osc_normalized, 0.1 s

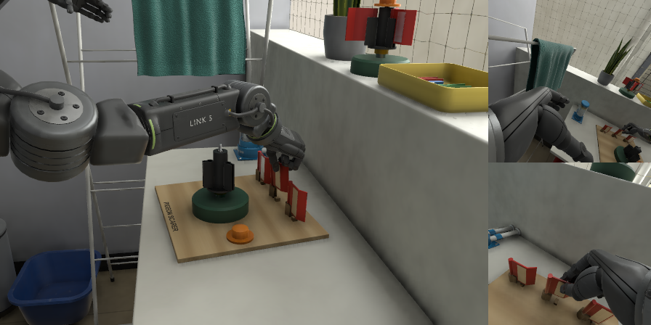R 725 -165 937, 7 38 -92, 99 -9 4, 0, tips 13 33 105, 21 42 105, 5 45 105, -8 34 52, -17 33 47. L 431 266 1209, 36 -78 -51, -90 -44 5, 81, tips 13 10 103, 18 -89 104, 3 -89 105, -11 -90 102, -24 -88 86. Base. Camera 354 -866 1257, 36 86 -37, 92 -38 1

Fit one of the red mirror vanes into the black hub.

[-0.059, -0.021, 0.078, -0.001, -0.006, 0.027, 1.00, 0.000, 0.000, 0.000, 0.000, 0.000, 0.000, 0.000, 0.000, 0.000, 0.000, 0.000, 0.000, -0.003, 0.000, -0.007, 0.000, 0.000, 0.000, 0.000, 0.000, 0.000, -1.00, 0.000, 0.000, 0.000, 0.000, 0.000, 0.000, 0.000, 0.000, 0.000, 0.000, 0.000, 0.000, 0.000, 0.000, 0.000, 0.000, 0.000, 0.000]
